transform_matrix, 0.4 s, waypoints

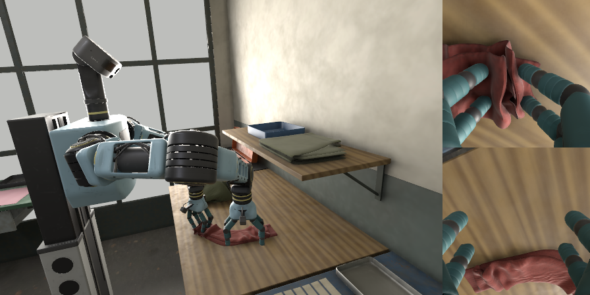R 446 -198 109, 0 0 -100, -94 34 0, 91, tips 19 -53 131, 19 54 131, -19 53 131, -19 -53 131. L 338 74 17, 0 0 -100, -62 79 0, 27, tips 19 9 131, 19 -34 130, -19 -34 130, -19 12 131. Base. Camera 231 -821 589, 24 94 -25, 96 -27 -8
right matrix: -0.340 -0.941 0.002 0.446 -0.941 0.340 -0.003 -0.198 0.002 -0.003 -1.000 0.109; gripper: 0.091; thumb: 0.019 -0.053 0.131; index: 0.019 0.054 0.131; middle: -0.019 0.053 0.131; ring: -0.019 -0.053 0.131
left matrix: -0.786 -0.618 -0.003 0.338 -0.618 0.786 -0.002 0.074 0.003 0.001 -1.000 0.017; gripper: 0.027; thumb: 0.019 0.009 0.131; index: 0.019 -0.034 0.130; middle: -0.019 -0.034 0.130; ring: -0.019 0.012 0.131
base: 0.000 0.000 0.000

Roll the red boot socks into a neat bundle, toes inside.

right ring: -0.019 -0.054 0.131
left matrix: -0.786 -0.618 -0.007 0.340 -0.618 0.786 0.004 0.072 0.003 0.008 -1.000 0.014; gripper: 0.022; thumb: 0.019 0.001 0.131; index: 0.019 -0.036 0.132; middle: -0.019 -0.036 0.131; ring: -0.019 0.005 0.131
